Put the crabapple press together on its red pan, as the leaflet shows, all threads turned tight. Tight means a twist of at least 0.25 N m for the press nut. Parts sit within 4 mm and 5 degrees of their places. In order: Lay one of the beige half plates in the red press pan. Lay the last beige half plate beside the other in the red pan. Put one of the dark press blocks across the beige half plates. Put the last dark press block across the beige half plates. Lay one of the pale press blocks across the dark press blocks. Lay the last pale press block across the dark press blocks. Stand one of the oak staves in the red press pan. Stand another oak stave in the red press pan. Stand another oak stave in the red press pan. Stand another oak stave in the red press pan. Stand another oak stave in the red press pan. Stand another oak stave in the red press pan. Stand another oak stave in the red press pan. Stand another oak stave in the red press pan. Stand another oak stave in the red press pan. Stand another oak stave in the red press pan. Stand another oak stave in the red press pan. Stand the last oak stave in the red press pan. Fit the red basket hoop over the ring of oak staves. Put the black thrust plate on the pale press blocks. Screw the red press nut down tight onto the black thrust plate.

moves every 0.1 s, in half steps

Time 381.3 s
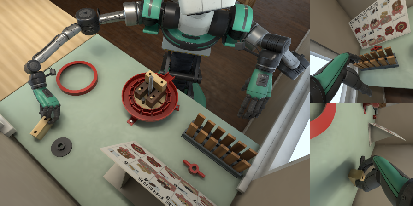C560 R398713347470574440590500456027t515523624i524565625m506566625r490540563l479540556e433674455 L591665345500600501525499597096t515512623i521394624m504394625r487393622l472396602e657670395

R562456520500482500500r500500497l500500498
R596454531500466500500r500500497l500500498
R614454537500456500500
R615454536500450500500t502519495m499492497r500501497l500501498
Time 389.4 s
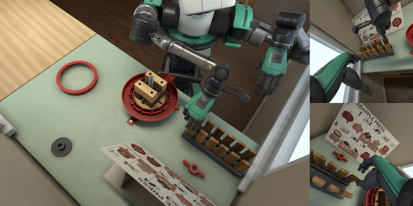C560 R549683332500600500437500423025t515527624i524567625m506567626r490541566l479539560e499639406 L605659364500600501525499597096t515512623i521394624m504394625r487393622l472396602e672664411

hold
hold
R504518502500498500500
R508536502502496499500
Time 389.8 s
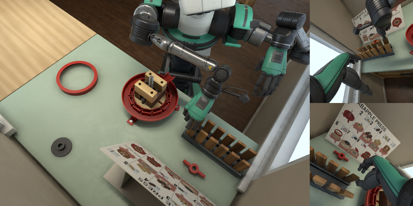C560 R550685332500600500437500422025t515527624i524567625m506567626r490541566l479539560e498640406 L605659364500600501525499597096t515512623i521394624m504394625r487393622l472396602e672664411

R507538500e500510496
R504530500499498498500t500503500i500498501m500497500
R501516502t500505500i500496501m500494500
R499504503500500500500i500495500
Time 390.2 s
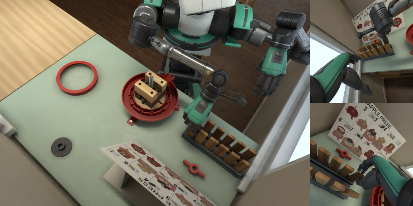C560 R551691332501600500438500421018t516530624i524564626m506563626r490541566l479539560e498642405 L605659364500600501525499597096t515512623i521394624m504394625r487393622l472396602e672664411

Rt499504500i500493500m500494500
Rt499504500i500493500m500494500
R500500500t500504500i499494500m500494500
Rt501500500i499493499m500494499
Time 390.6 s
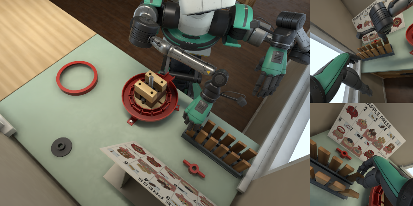C560 R551691332500600500438500421009t515532625i524557626m506557626r490541566l479539560e498642405 L605659364500600501525499597096t515512623i521394624m504394625r487393622l472396602e672664411

Rt501505499i499497499m500498499l500500499
Rt501512496i499496498m500497497r500500497l500500498
Rt501519493i499494497m500495496l501500497
R500496500t501517494i499492497m500494497r500500497
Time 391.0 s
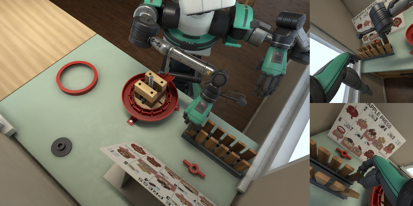C560 R551691332500600500438500421007t515535624i524557626m507557625r490541564l479540558e498642405 L605659364500600501525499597096t515512623i521394624m504394625r487393622l472396602e672664411

R500478500i498491497m499492497r500500497l501501497
R498456504r500500497
R488430522500494500500t502515495r500500497l500500498
R474414545498484501500r500500497l500500498e453452530
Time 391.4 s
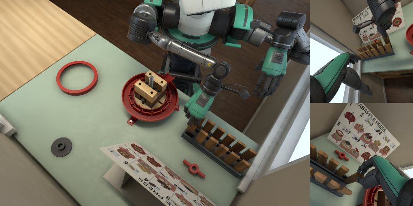C560 R549680335500600500441500419007t515535624i524557626m506557626r490540560l479540555e496639407 L605659364500600501525499597096t515512623i521394624m504394625r487393622l472396602e672664411

R460412568498474501500
R451418583499464503500m500492496r500501497l500501498
R447422588500456504500
R448424590500452504500
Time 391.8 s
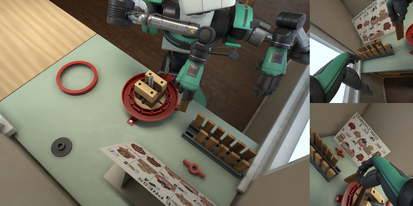C560 R539662353498600498466497406007t515535624i524556626m506557625r490541557l479541552e477630417 L605659364500600501525499597096t515512623i521394624m504394625r487393622l472396602e672664411

R448424590502450503500r499501499l500501498
R447424591502446503500e414502567
R445426589502444503500e420510568
R441428590504444502500e428520562
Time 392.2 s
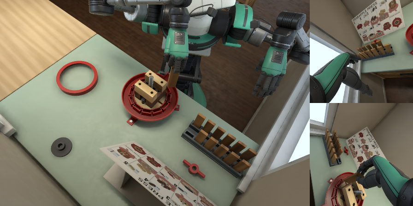C560 R527646372497600497506497400007t515535624i524556626m507557625r490542556l478542551e458631432 L605659364500600501525499597096t515512623i521394624m504394625r487393622l472396602e672664411

R429438586506442501500e430532561
R415456575506442501500e433544562
R400492552504444500500e433562562
R392530528506446498500
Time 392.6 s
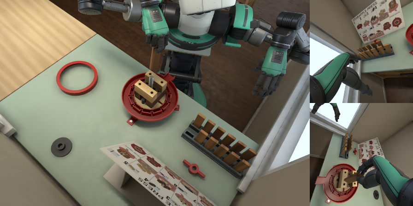C560 R508640386498600497546499411007t515535624i524556626m507557625r490542556l478542551e443640445 L605659365500600501525499597096t515512623i521394624m504394625r487393622l472396602e672664411

R398564511505450497500
R414588503505454497500
R441600504503460498500
R465602508503466498500
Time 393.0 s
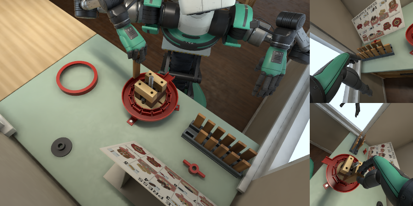C560 R492660388500600499572499430007t515535624i524556626m507557625r490542556l478542551e433657458 L605659364500600501525499597096t515512623i521394624m504394625r487393622l472396602e672664411

R484578508502478499500
R494548506502488499500
R499524506
R501510502
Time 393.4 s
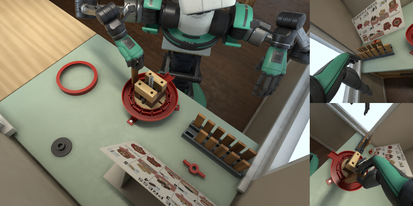C560 R490669389501600500577499437007t515535624i524556626m507557625r490542556l478542551e432662464 L605659364500600501525499597096t515512623i521394624m504394625r487393622l472396602e672664411

R500502500
R500500500
hold
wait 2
R503506501496502498500
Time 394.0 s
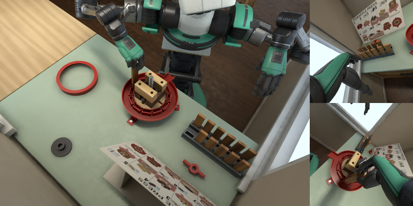C560 R490670389501600500577499436007t515535624i524556626m507557625r490542556l478542551e432662464 L605659364500600501525499597096t515512623i521394624m504394625r487393622l472396602e672664411

R504512500492502495500
R502514499
R500514500
R500516500
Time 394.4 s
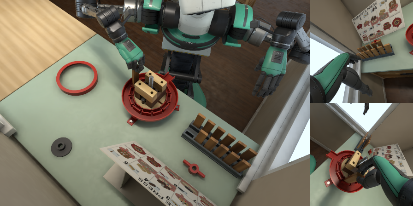C560 R491673388503600497577496436007t515535624i524556626m507557625r490542556l478542551e431664467 L605659364500600501525499597096t515512623i521394624m504394625r487393622l472396602e672664411

R501518502
R501512502
hold
hold
R500498500
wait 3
Li501500500r500508501l500501501
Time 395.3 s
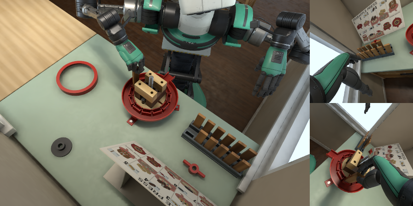C560 R491675388503600497577496436007t515535624i524556626m507557625r490542556l478542551e431664468 L605659364500600501525499597096t515512623i521394624m504394625r487393622l472396602e672664411

Li502500500m501500500r500538496l502520507
Li502500500m502500500r502562471l505552498
Lr502552450l507561471
Lr503524452l505539452
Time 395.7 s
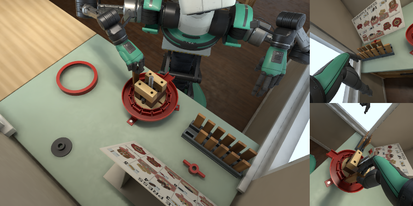C560 R491675388503600497577496436007t515535624i524556626m507557625r490542556l478542551e431664468 L605659364500600501525499597096t515512623i523395624m505394625r488449604l475437606e672664411

Ll502512465
Ll500500484
Ll500499495
R500506500
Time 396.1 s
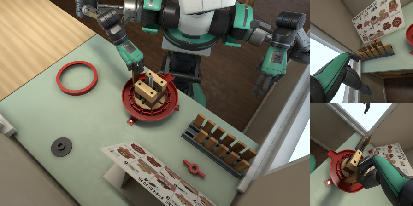C560 R491675388503600497577496436007t515535624i524556626m507557625r490542556l478542551e431664468 L605659364500600501525499597096t515512623i523394624m506394625r490460567l478462561e672664411

R500520500
R500524500t500508498i500496499m499496498
Rt501500500i500499500m500499500
Rt500499500i500501500m500501500
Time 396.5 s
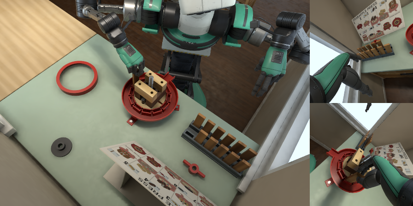C560 R491679388503600497577496436008t515534624i524557626m506557626r490542556l478542551e431665469 L605659364500600501525499597096t515512623i523394624m506394625r490460566l478461560e672664411

Rt500499500i499502500m500502500
Rt500499500i499503500m500502500
Rt500498500i500503500m500503500
Rt500495500i500507500m500506500r500498502l500499503
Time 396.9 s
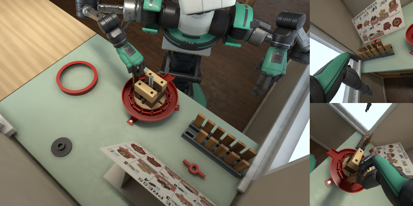C560 R491679388503600497577496436013t515532624i523560626m506560626r490542556l478542551e431665469 L605659364500600501525499597096t515512623i523394624m506394625r490460566l478461560e672664411

Rt500497500r500498506
Ri500503500l501498506
Ri500500499l500499503
R501490502r500500502l500500503 L483506492500502500500t500495501i500509501m500506500
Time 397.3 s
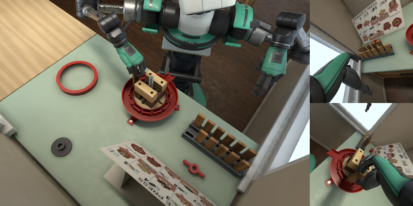C560 R491679388503600497577496436021t515529624i523565626m506565626r490540562l478540556e431665469 L605659364500600501525499597096t515512623i523394624m506394625r490460566l478461560e672664411

R501470502r500500502l500500502 L454520480500510500500t500489501i500514501m500511500
R482466516r500500502 L424536466500518500500t500489501i501513500m500512500
R454480546r500500502 L403544455500526500500t500487500i501511500m500512500
R429494571r500500502l501500501 L391548451500532500500t500488500i500512500m500512500
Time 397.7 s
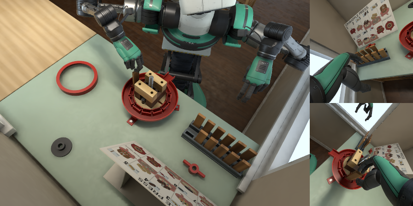C560 R487674393503600497577496436021t515529624i523564625m506565626r490540565l478540558e431665474 L591666357501600501537499593075t515499624i524411625m506408625r490460566l478461560e665666402

R419500585501500502500e506526598 L387548453498536501500t500488500i500513500m500512500
R417504586e514532593 L390548454498534501500t500488500i500512500m500512500
R417506586503500501500l500499501 L394548453498528501500t500489500i500512500m500512500
R417504586504500502500 L416544461498520501500t500490500i500505500m500512500
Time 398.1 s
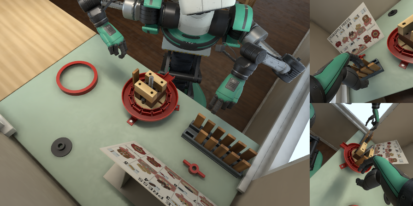C560 R469674411502600497576496435021t515528624i523564625m506565626r490540566l479540559e434672495 L567676347501600501558498581044t515484624i524427625m506423625r490460566l478461560e650670390

R416504587 L449540476498510501500t500491500i500505500m500505500
R419504585 L479528490t500496500i500504500m500505500
R423504580504500502500e526524548 L494514499t500497500i500503500m500504500
R438502566e518520529 L500502500t500497499i500502499m500502499
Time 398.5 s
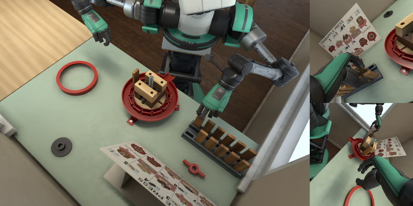C560 R451675429501600498576498435021t515528624i523564625m506565626r490540566l478539560e440678508 L560683344501600500562499579029t515476624i524433625m506432625r490460566l478461560e645673388

R459502543 Lt501484496i499508498m500507497r500500498l501500498
R476502522 Lt500499500i500501500m500501500r500500499l501500499
R489500509 Lt501491498i499504499m500505499r500500498l500500498
R496500505 Lt499506502i500496501m501497502r500500501l500500501
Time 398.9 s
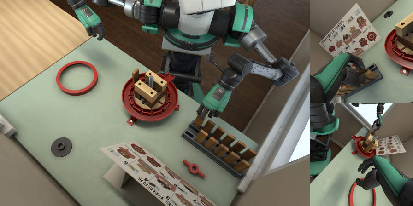C560 R445676436501600499576499435021t515528624i523564625m506565626r490540566l478539560e442679511 L560683344501600500562499579018t516469623i523437624m506436624r490460565l479461559e645673388

Ll500500501
Lm500497501
hold
hold
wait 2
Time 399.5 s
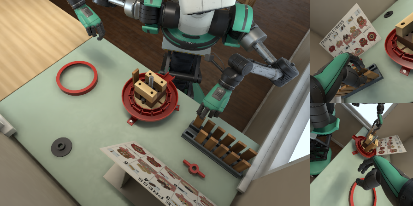C560 R445676436500600499576499435021t515528624i523564625m506565626r490540566l478539560e442679511 L560683344501600500562499579025t515473624i523434625m506433625r490460566l479461560e645673388

hold
L501522497499502503500
L500544496
L501546497
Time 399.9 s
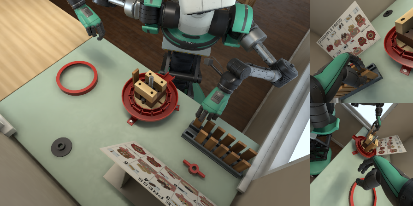C560 R445676436500600499576499435021t515528624i523564625m506565626r490540566l478539560e442679511 L560689343500600500563500578025t515473624i523434625m506433625r490460566l479461560e647676389

L499532498t500496500i500502500m500503500e510508505
L500518500t500494500i500504500m500505500
Li500504500m500505500
R500498500 Lt500495500i500505500m500505500
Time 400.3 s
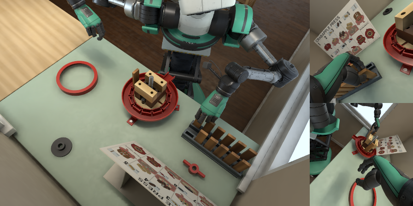C560 R445676436500600499576499435021t515528624i523564625m506565626r490540566l478539560e442680511 L560692343500600500562500578015t515468625i523437625m506438625r490460566l479461560e648677390

Lt500495500i500505500m500505500
Lt500495500i500505500m500505500
Lt500500499i500505500m500501500
Lt501495498i500501499m500502499
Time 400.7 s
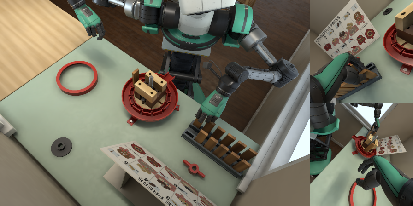C560 R445676436500600499576499435021t515528624i523564625m506565626r490540566l478539560e442679511 L560692343500600500562500578010t515467625i524442626m506442626r490460566l479461560e648677390

Lt501488496i499503498m500504497r500499498l500500498
Lt502482494i499505497m500507496r500500497l501500497
L500496500i499507498r500500497
L500480500t501485495r500500497l501499497
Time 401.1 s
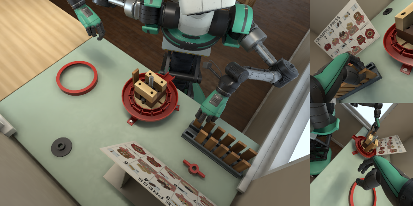C560 R445676436500600499576499435021t515528624i523564625m506565626r490540566l478539560e442679511 L560692343500600500562500578007t515464624i524441625m507442625r490460563l479461557e648677390

L499458503r500500497
L493428512500504500500r500500497l500500498
L485406521500510500500r500500497l500500498
L466402540500516500500
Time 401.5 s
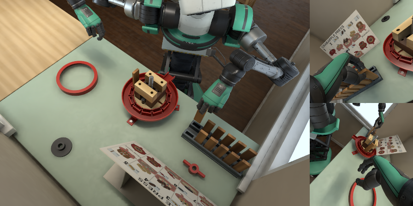C560 R445676436500600499576499435021t515528624i523564625m506565626r490540566l478539560e442679511 L558678345500600500565500576007t515464624i524441625m507442625r491460560l479460554e644671387

L451410560500522500500r500499497l500499498
L443414567499526498500
L443416567499530498500e445448488
L441416568500532500500r499499499l500499499e444444493
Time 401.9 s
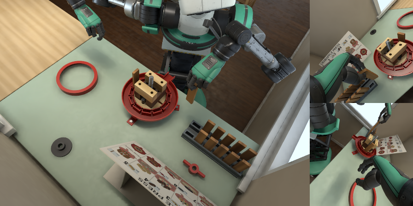C560 R445676436500600499576499435021t515528624i523564625m506565626r490540566l478539560e442679511 L546659358500600500578500562007t515464624i524441625m507442625r491459557l479459552e632661384

L440416569500534500500
L432420565500534500500
L421430558500536500500r500499499
L407444548500536500500e419444514
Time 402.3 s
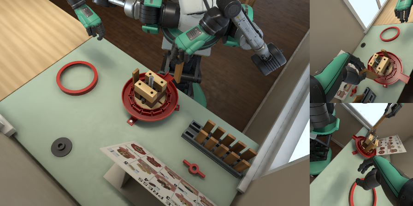C560 R445676436500600499576499435021t515528624i523564625m506565626r490540566l478539560e442679511 L529640373500600500593500536007t515464624i524441625m507442625r490458556l478458551e616649384

Re499500498 L395458536501536502500e415446523
L385478521501536502500e403462526
L380504505500534500500e401480530
L383526499500534500500e414478536
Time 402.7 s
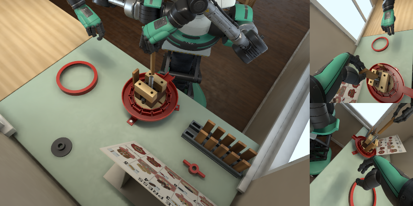C560 R445676436500600499576499435021t515528624i523564625m506565626r490540566l478539560e442679511 L504637377501600500599499511007t515464624i524441625m507442625r490458556l478458551e595639390

L393552500501532502500e432482534
L416580499499528503500e457498518
L441600500499526503500e484514501
L468610502501522502500e510520486
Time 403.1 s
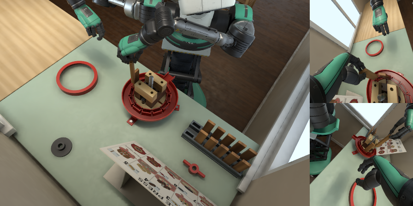C560 R445676436500600499576499435021t515528624i523564625m506565626r490540566l478539560e442679511 L487655378501600500599499489007t515464624i524441625m507442625r490458556l478458551e584638395

L486606504501516502500e526516481
L498580504e525510484
L500550504500502500500e515508490
L501524502e508506495
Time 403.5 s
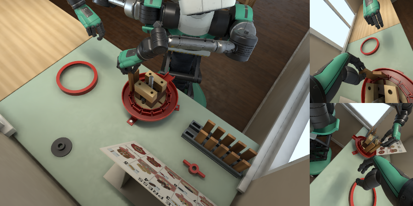C560 R445676436500600499576499435021t515528624i523564625m506565626r490540566l478539560e442679511 L486670379500600500599500484007t515464624i524441625m507442625r490458556l478458551e588641392

L500510500e505504497
Le504500500
L501502502
hold
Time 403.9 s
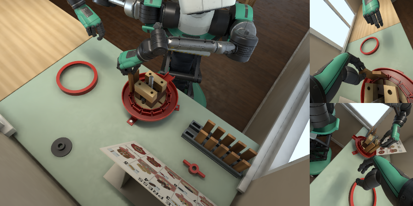C560 R445676436500600499576499435021t515528624i523564625m506565626r490540566l478539560e442679511 L486671379500600500599500484007t515464624i524441625m507442625r490458556l478458551e588641392

hold
hold
hold
Lt502486495i498508497m499507497r500499500
hold
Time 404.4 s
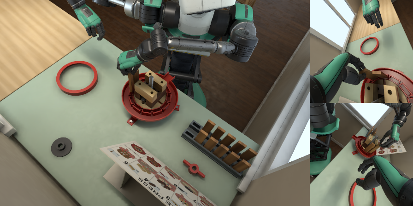C560 R445676436500600499576499435021t515528624i523564625m506565626r490540566l478539560e442679511 L486671379500600500599500484007t515464624i523441625m506442625r490457556l478458551e588641391

L502502496502500503500
L504506488503498505500
L504510488505498504500
L503512493
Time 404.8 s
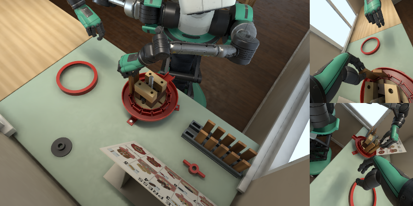C560 R445676436500600499576499435021t515528624i523564625m506565626r490540566l478539560e442679511 L487673377498600503599503485007t515464624i523441625m506442625r490457556l478458551e590643390

L502514499501500502500
L501518502
L500514500
L500506500
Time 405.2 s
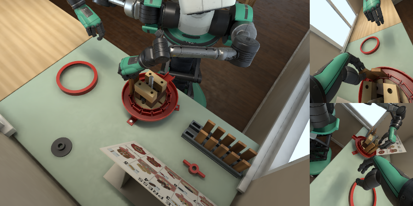C560 R445676436500600499576499435021t515528624i523564625m506565626r490540566l478539560e442679511 L487676377497600503599503485007t515464624i523442625m506442625r490457556l478458551e591645389

L500502500
hold
hold
hold
L500512500
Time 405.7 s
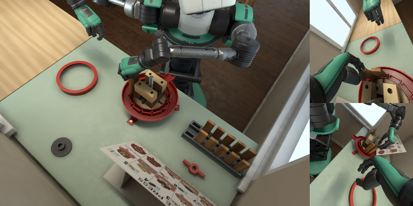C560 R445676436500600499576499435021t515528624i523564625m506565626r490540566l478539560e442679511 L487676377497600503599503485007t515464624i523442625m506442625r490457556l478458551e591645389

L500524500t501489497i500506498m500505498
L500520500t500496499i500502499m500502499
Lt500501500i500499500m500499500
Lt500501500i499498500m500499500
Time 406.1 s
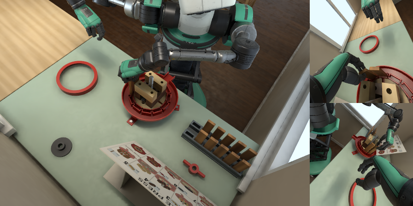C560 R445676436500600499576499435021t515528624i523564625m506565626r490540566l478539560e442679511 L487680377497600503599503485010t515466624i523440625m506440625r490457556l478458551e591646388

Lt500502500i499498500m500498500
Lt500502500i500498500m500498500
Lt500504500i500496500m500496500r500501501l500501501
Lt500504500m500496500r500500503l500502504
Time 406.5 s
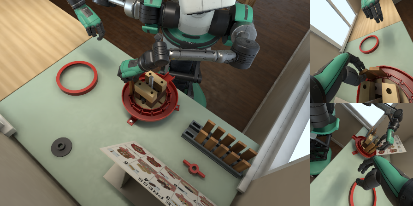C560 R445676436500600499576499435021t515528624i523564625m506565626r490540566l478539560e442679511 L487680377497600503599503485017t515469624i523437625m506437625r490458557l478459552e591646388

Li501498500r500502506l500501503
Li501499500r500501503l501502503
L501496502r500503504l501502503
L501478502r500502503
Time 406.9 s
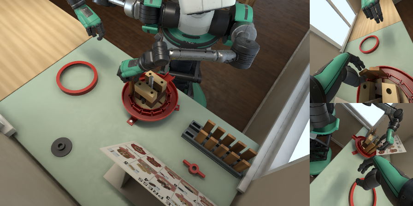C560 R445676436500600499576499435021t515528624i523564625m506565626r490540566l478539560e442679511 L487679377497600503599503485021t515471624i524435625m506435625r490460562l479462557e591646388

L507458496500498500500t500503500i500498500m500498500r500501503e499476510
L534444476497488499500r500500502l500500501
L566438455494478499500
L587442442493468500500r500499501l500499501
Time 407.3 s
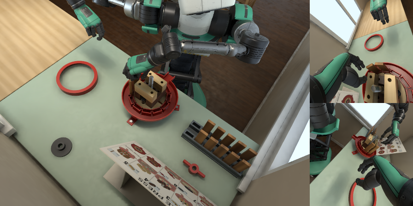C560 R444676436501600499576499435021t515528624i523564625m506565626r490540566l478539560e442679511 L496667370497600500600503496025t515473624i524433625m506433625r490461565l479462558e597640389

L594454435492462498500r500499501e583460507
L596474431491458496500l500499501e584462513
L598492430489454498500
L598514430491452496500
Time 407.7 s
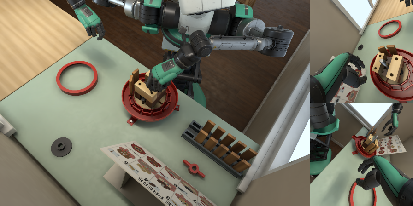C560 R445676436501600499576499435021t515528624i523564625m506565626r490540566l478539560e442679511 L518663355500600492596502529025t515473624i524433625m506433625r490460566l478461559e616633391

L597526429491452494500
L595534430491454494500e560488519
L593538431491454494500
L593540431493456493500
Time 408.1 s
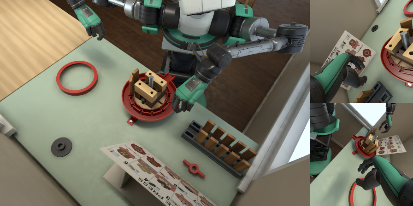C560 R445676436501600499576499435021t515528624i523564625m506565626r490540566l478539560e442679511 L539671339507599488580501560025t515473624i524433625m506433625r490460566l478461559e630632394

L593542431493460493500
L590540433493464493500e531504508
L581538441496470493500e524502508
L553532461497484495500
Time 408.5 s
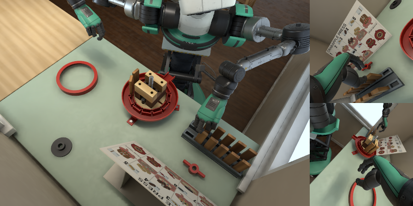C560 R445676436500600499576499435021t515528624i523564625m506565626r490540566l478539560e442679511 L558679326515598487563500578025t515473624i524433625m506433625r490460566l478461559e638633396

L526528481499494498500
L509518492
L503508498
hold
